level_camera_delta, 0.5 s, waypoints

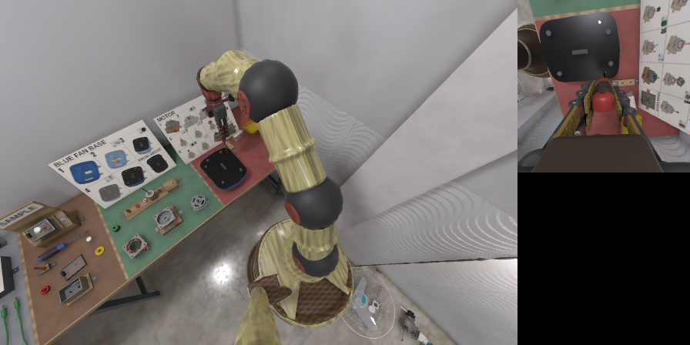R -180 654 606, 0 100 0, -61 0 80, 30. Camera 1704, 0 87 50, 100 0 0

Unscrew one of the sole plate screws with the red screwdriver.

R496500496500640500471
